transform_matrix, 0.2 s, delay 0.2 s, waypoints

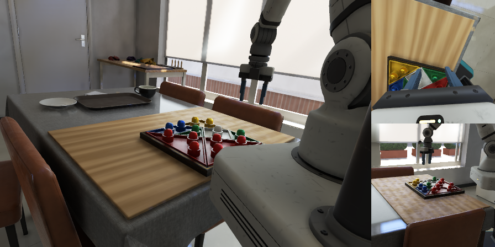R 514 -113 156, 0 0 -100, -71 -70 0, 60. Camera -200 398 321, 89 -33 -32, -32 -94 9
matrix: 0.703 -0.711 -0.001 0.514 -0.711 -0.703 0.002 -0.113 -0.002 -0.001 -1.000 0.156; gripper: 0.060

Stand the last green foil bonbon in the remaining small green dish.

matrix: 0.711 -0.704 -0.002 0.516 -0.704 -0.711 0.000 -0.116 -0.001 0.002 -1.000 0.155
